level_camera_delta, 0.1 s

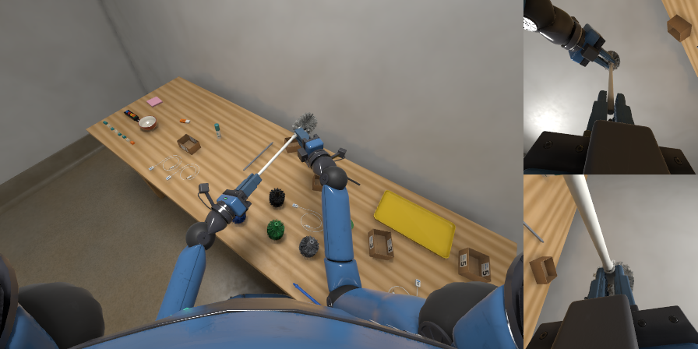R 134 527 542, -31 13 94, -16 -98 8, 15. L -22 537 359, 61 -3 79, -58 66 48, 14. Base. Head 0 55. Camera 1716, 0 82 57, 100 0 0

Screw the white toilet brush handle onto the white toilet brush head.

R500500500500500500485 L500500500500500500486 E499500
